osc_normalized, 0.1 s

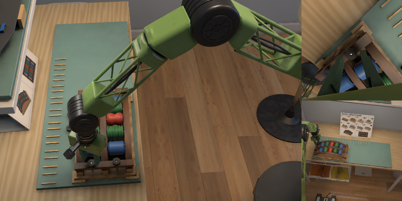R 931 309 874, 0 0 -100, 97 -26 0, 38. Base. Camera 646 1050 2001, 8 -68 -73, -99 -13 1

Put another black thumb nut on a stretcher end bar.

[0.048, -0.052, 0.109, 0.001, -0.002, 0.213, 0.26, 0.000, 0.000, 0.000]
